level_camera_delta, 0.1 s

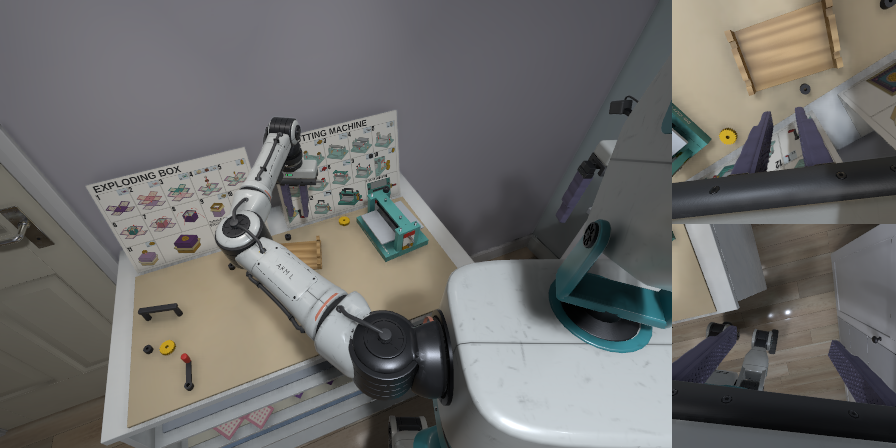R 511 528 499, 0 100 0, 100 0 -2, 128. L -145 677 694, -1 100 0, -100 -1 9, 32. Base. Camera 784, -4 73 69, 100 6 0

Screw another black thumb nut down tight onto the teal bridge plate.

R500500500 L467521490501484500500 B500500500
